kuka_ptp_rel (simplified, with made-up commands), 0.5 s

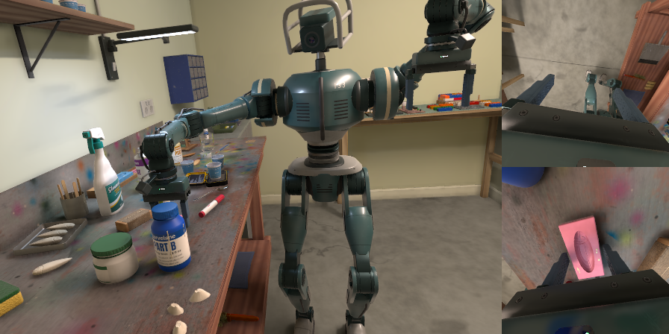R joints 83 45 -82 57 84 -90 5, 580 -387 25, 0 0 -100, 13 -99 0, 64. L joints -23 138 37 99 134 -88 33, 416 274 270, 0 0 -100, 0 -100 0, 110. Torso joints 387. Base. Camera 1269 13 392, -93 -23 -29, -21 97 -10

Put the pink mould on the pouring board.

R: GRIP(57.9)
